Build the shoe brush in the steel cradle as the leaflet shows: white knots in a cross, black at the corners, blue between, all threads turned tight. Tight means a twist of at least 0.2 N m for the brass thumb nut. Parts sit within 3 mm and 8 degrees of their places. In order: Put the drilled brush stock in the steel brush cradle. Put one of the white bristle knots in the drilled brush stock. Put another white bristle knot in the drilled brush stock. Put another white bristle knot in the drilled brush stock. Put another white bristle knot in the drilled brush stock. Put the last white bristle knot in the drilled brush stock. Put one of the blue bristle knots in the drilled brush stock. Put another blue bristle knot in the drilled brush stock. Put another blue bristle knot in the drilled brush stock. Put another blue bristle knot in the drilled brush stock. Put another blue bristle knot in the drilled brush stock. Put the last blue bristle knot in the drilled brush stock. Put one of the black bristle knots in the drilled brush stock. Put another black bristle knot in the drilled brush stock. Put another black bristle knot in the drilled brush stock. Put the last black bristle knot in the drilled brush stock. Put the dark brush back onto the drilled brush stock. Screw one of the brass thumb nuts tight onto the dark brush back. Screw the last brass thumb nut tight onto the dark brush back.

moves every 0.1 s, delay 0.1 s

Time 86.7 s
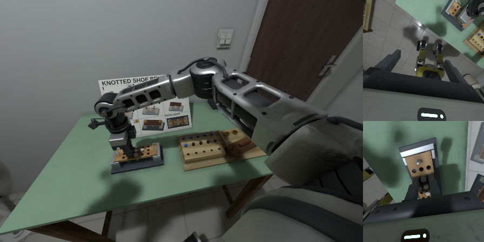C539 R445598324500600500481500598025e514524327 L430515263500600500585500552110e396476202 E469539

R514475503
R530479506
R545490509e545488511
R552497511e550490509
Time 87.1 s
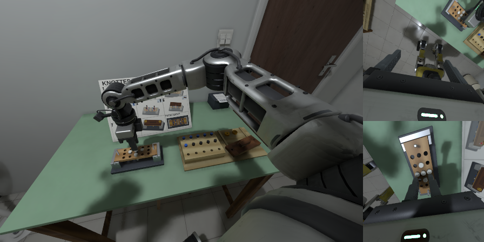C539 R454590326500600500481500598025e522519329 L430515263500600500585500552110e396476202 E469539

R554502511
R554504511
R554504512
R554504511
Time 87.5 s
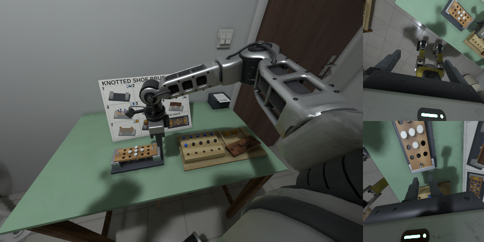C539 R478591331499600500481500598025e545517332 L430515263500600500585500552110e396476202 E469539

R552505510
R544509509e541504490
R534513507e530503491
R519515504
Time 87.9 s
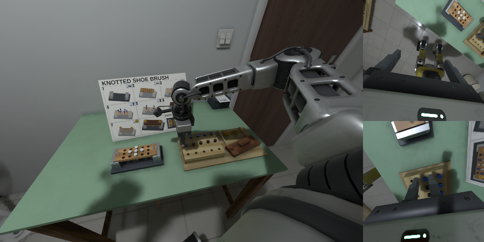C539 R499594336499600500481500598025e566518329 L430514263500600500585500552110e396476202 E469539

R506515502
R501511501
R500507500
hold
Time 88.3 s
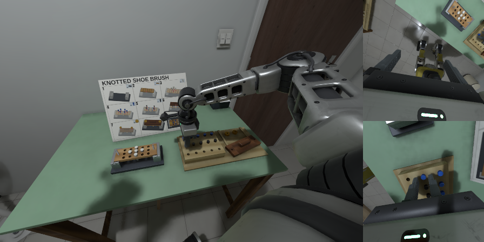C539 R502599336500600500481500598025e570521328 L430514263500600500585500552110e396476202 E469539

hold
hold
R499505500
R499510500500500500475
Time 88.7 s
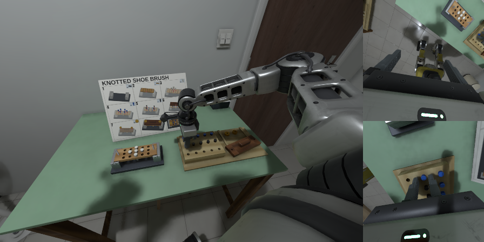C539 R502600336500600500481500598025e570521328 L430514263500600500585500552110e396476202 E469539

R500508500
hold
hold
R501499500
R500480500
